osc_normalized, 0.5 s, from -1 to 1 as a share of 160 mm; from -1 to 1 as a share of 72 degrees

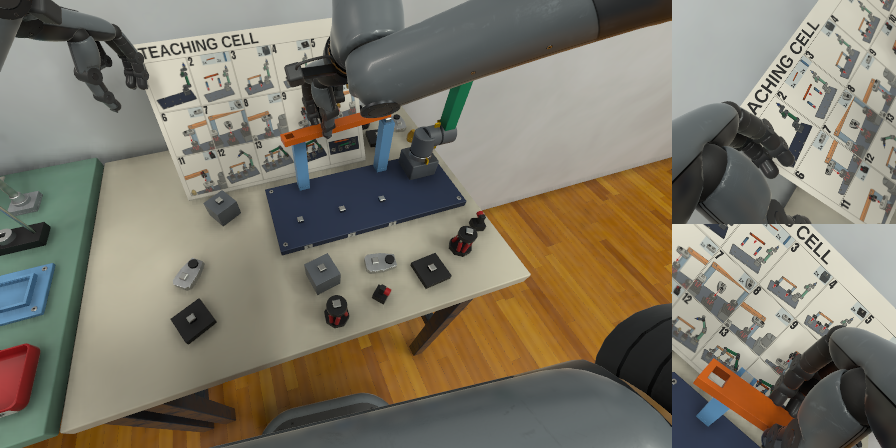R 572 -80 192, 0 0 -100, 97 24 0, 15, tips 16 27 123, 25 59 125, 6 59 125, -13 42 56. L 633 225 253, 1 0 -100, -93 37 0, 45, tips 17 -16 123, 26 -78 124, 6 -77 125, -13 -40 66. Base. Head -11 54. Camera 122 -14 523, 57 -12 -81, -20 -98 0

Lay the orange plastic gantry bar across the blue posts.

[0.175, -0.087, 0.050, -0.002, 0.001, -0.080, 0.99, 0.000, 0.000, 0.000, 0.000, 0.000, 0.000, 0.000, 0.000, 0.000, 0.000, 0.000, 0.000, 0.000, 0.000, 0.000, 0.000, 0.000, 0.000, 0.06, 0.000, 0.000, 0.000, 0.000, 0.000, 0.000, 0.000, 0.000, 0.000, 0.000, 0.000, 0.000, 0.000, 0.000, 0.000, 0.000, 0.000]
